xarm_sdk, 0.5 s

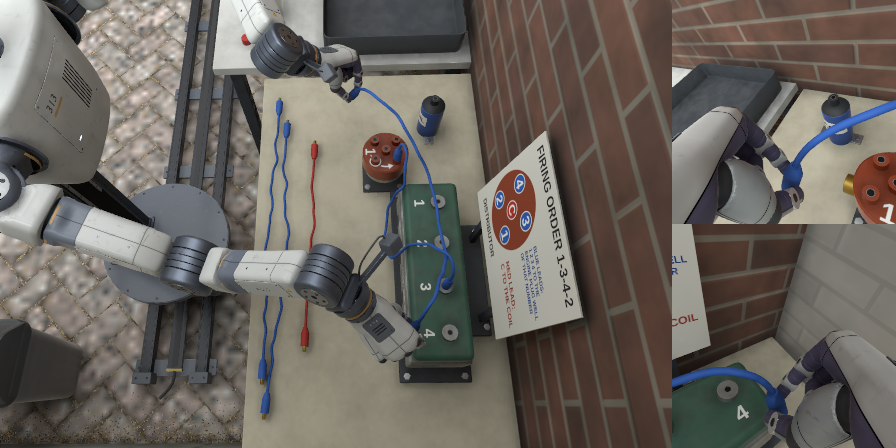R 768 -426 225, 38 14 -91, 54 -84 10, 4, tips 16 33 124, 16 59 125, 7 45 62, -10 43 56, -22 42 51. L 671 70 216, 27 -14 -95, -65 -75 -8, 4, tips 15 -33 124, 16 -59 125, 7 -45 63, -10 -43 56, -22 -42 51. Base. Camera 666 -543 1031, -3 36 -93, 100 0 -3
right.set_servo_cartesian([768.3, -425.7, 224.7, 174.1, -23.1, 35.1])
right.set_gripper_position(36)
right.move_thumb(15.6, 32.7, 123.6)
right.move_index(15.8, 58.6, 124.9)
right.move_middle(7.0, 44.9, 62.3)
right.move_ring(-9.9, 43.1, 55.7)
right.move_little(-21.9, 41.5, 51.2)
left.set_servo_cartesian([671.4, 70.4, 216.3, -175.3, -17.3, -42.4])
left.set_gripper_position(38)
left.move_thumb(15.4, -32.8, 124.0)
left.move_index(15.7, -58.8, 125.1)
left.move_middle(6.8, -45.4, 63.1)
left.move_ring(-10.1, -43.1, 55.8)
left.move_little(-21.8, -41.7, 51.1)
base.move(0.0, 0.0, 0.0)

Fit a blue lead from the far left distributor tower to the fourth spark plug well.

right.set_servo_cartesian([805.1, -436.1, 204.1, 178.9, -39.6, 26.9])
right.set_gripper_position(0)
right.move_thumb(19.0, 58.4, 112.7)
right.move_index(20.8, 33.2, 113.1)
right.move_middle(6.9, 44.9, 62.2)
right.move_ring(-10.0, 43.3, 55.5)
right.move_little(-21.5, 41.5, 51.6)
left.set_servo_cartesian([725.4, 41.4, 192.3, -179.5, -38.9, -34.9])
left.set_gripper_position(0)
left.move_thumb(19.0, -59.7, 113.0)
left.move_index(20.8, -33.1, 113.4)
left.move_middle(6.7, -44.8, 63.2)
left.move_ring(-10.4, -42.6, 55.9)
left.move_little(-21.4, -41.7, 51.2)
base.move(0.0, -0.1, 0.0)
